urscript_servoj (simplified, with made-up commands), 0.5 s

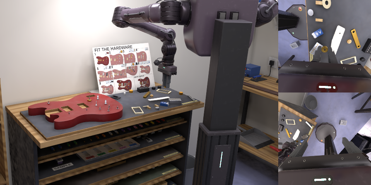R joints 157 53 -120 141 -77 44 -157, 306 -192 438, 0 1 -100, -51 -86 -1, 110. L joints 79 41 -110 119 -69 -21 100, 333 136 122, 0 0 -100, 91 41 0, 19. Torso joints 916. Base. Camera -1466 696 714, 92 -21 -32, -20 -98 5
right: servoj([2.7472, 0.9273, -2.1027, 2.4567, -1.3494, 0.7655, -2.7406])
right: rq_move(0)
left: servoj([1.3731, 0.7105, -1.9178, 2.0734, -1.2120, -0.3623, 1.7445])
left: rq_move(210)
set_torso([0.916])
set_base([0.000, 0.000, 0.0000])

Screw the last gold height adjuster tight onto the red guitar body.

right: servoj([2.7457, 0.9261, -2.1037, 2.4562, -1.3490, 0.7635, -2.7406])
left: servoj([1.3363, 1.1380, -1.9353, 2.2078, -1.1488, -0.4180, 1.9719])
left: rq_move(255)
set_base([0.000, 0.000, -0.0001])
